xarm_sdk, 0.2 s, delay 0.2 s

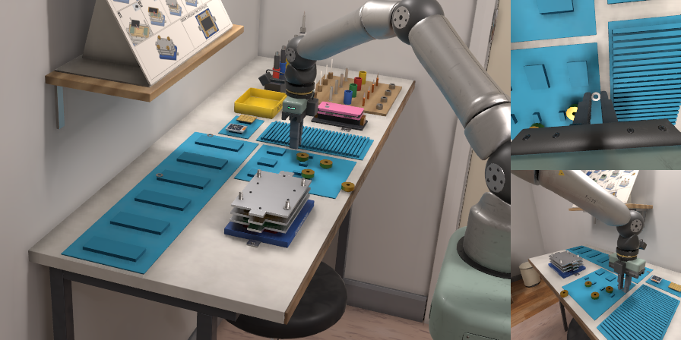R 551 -421 26, 0 0 -100, 1 -100 0, 15. Camera 67 1387 839, 28 -86 -43, -94 -33 5
arm.set_servo_cartesian([551.4, -420.8, 26.0, -180.0, 0.1, 0.4])
arm.set_gripper_position(112)

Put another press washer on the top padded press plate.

arm.set_servo_cartesian([528.5, -356.4, 75.5, -180.0, 0.0, 0.4])
arm.set_gripper_position(97)
